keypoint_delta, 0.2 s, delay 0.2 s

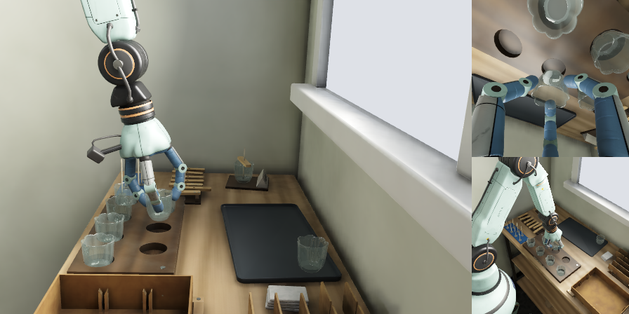R -127 313 845, 23 97 2, -6 0 100, 41, tips 0 -28 147, 26 15 147, -24 14 146. Base. Camera 390, 1 26 97, 100 -4 0

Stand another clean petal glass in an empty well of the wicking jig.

R500526498498501516500501486t500512496i486489494m512493496
